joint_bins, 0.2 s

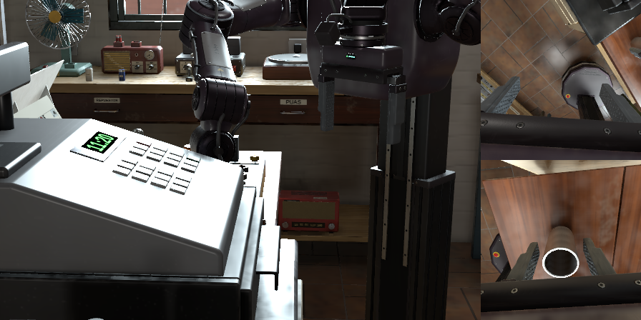R joints 86 -6 -114 52 -68 11 109, 545 30 41, -1 0 -100, 66 -75 -1, 60. L joints -35 142 34 96 -70 38 134, 507 301 314, 0 0 -100, -2 -100 0, 110. Torso joints 807. Base. Camera 1412 968 561, -68 -69 -26, -71 70 0

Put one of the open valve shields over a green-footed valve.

128 127 128 126 127 129 129 63 128 128 128 128 128 128 128 255 128 128 128 128
